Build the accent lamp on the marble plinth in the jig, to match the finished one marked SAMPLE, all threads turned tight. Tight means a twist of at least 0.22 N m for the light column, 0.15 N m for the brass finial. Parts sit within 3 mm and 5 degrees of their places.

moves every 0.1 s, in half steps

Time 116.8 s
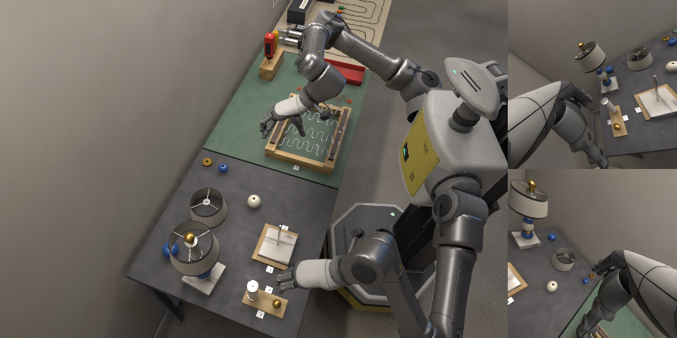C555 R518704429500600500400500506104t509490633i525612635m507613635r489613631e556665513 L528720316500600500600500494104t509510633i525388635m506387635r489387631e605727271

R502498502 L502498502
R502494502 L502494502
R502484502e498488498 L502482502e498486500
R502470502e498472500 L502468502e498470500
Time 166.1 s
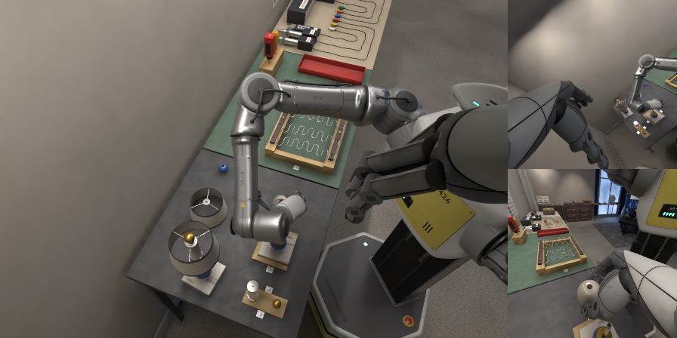C555 R516728379476585547589500546044t513520634i526579635m507580635r488546560e499649414 L535561282500600499589500455104t509510633i525388635m506387635r489387631e600585263

R505492495500502500500t503522495
Rt503522495
Rt503522495
Rt503522496
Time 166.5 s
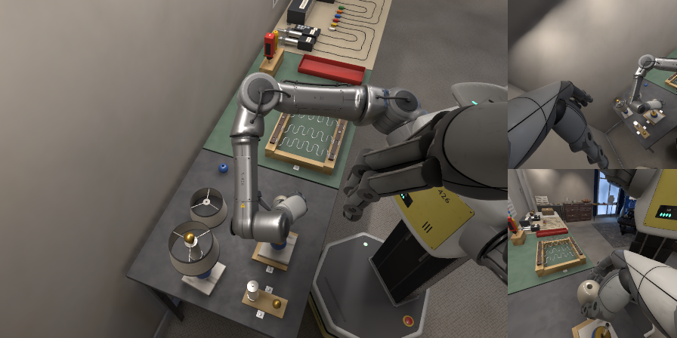C555 R516728379476585547589500546044t514520634i526579635m507580635r488546560e499649413 L535561282500600499589500455104t509510633i525388635m506387635r489387631e600585264

R502498500
hold
hold
hold
R501500484
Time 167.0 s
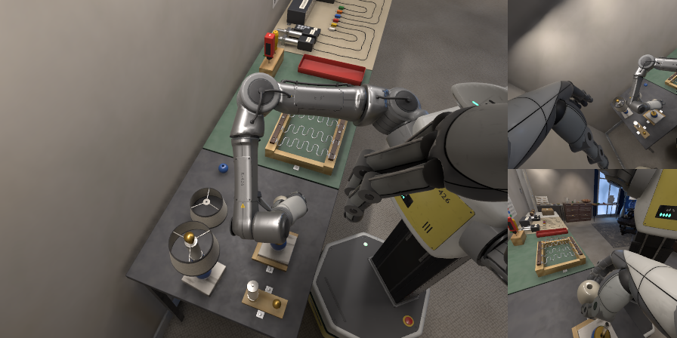C555 R516728379476585547589499546044t513520634i526579635m507580635r488546560e499649413 L535561282500600499589500455104t509510633i525388635m506387635r489387631e600585264

R499502464
R496508450500500502500
R496512448
R500512457500500502500
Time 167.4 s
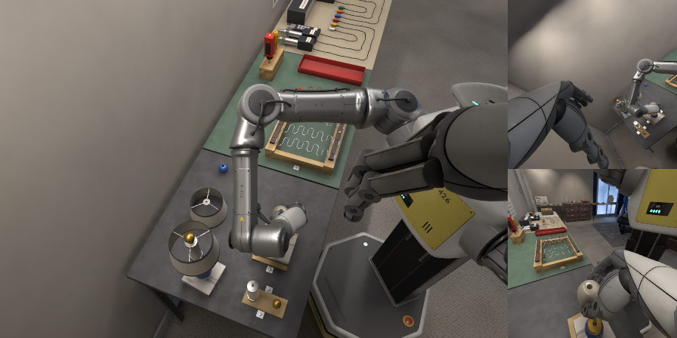C555 R516730369476585548589500546044t513520634i526579635m507580635r488546560e499651404 L535561282500600499589500455104t509510633i525388635m506387635r489387631e600585264

R501512471
R502512487
R502512498
R502518502
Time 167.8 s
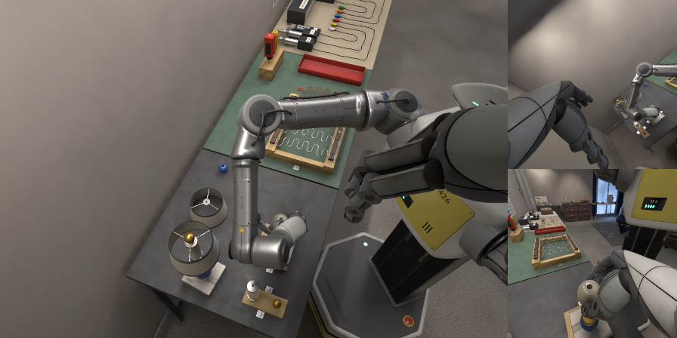C555 R516733365476584548589500546044t513520634i526579635m507580635r488546560e499654400 L535561282500600499589500455104t509510633i525388635m506387635r489387631e600585264

R500528502
R500542502
R502558502
R502572502
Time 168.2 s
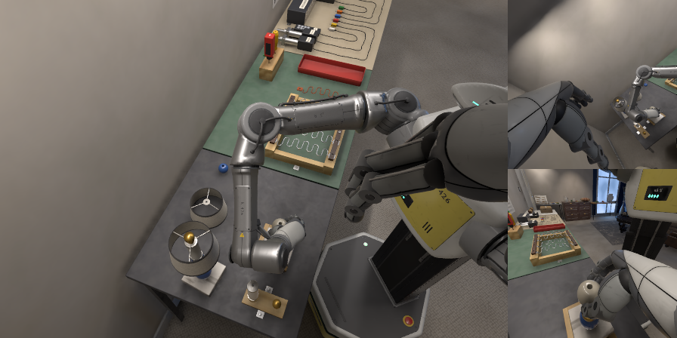C555 R516742365476584548589500546044t513520634i526579635m507580635r488546560e499660398 L535561282500600499589500455104t509510633i525388635m506387635r489387631e600585264

R500578502
R502564502
R502544502
R502522502
